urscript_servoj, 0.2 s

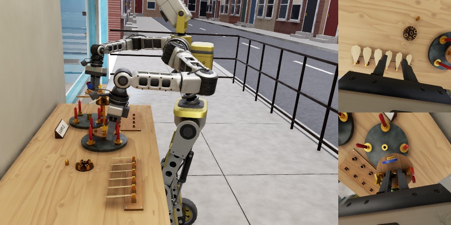R joints 86 18 -92 80 -92 75 -10, 500 -11 167, 5 18 -98, 95 -30 0, 17. L joints 109 124 -106 108 -99 81 -4, 223 581 172, 21 4 -98, 18 -98 -1, 40. Torso joints 464. Base. Camera -89 1555 610, 10 -94 -33, -99 -13 5
servoj([1.4929, 0.3068, -1.6095, 1.3952, -1.5978, 1.3140, -0.1798]) # right
rq_move(216) # right
servoj([1.8980, 2.1724, -1.8468, 1.8919, -1.7358, 1.4138, -0.0767]) # left
rq_move(162) # left
set_torso([0.464])
set_base([0.000, 0.000, 0.0000])

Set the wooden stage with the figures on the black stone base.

servoj([1.4581, 0.1021, -1.6030, 1.1807, -1.5760, 1.3109, -0.4448]) # right
rq_move(255) # right
set_base([0.000, 0.000, 0.0001])
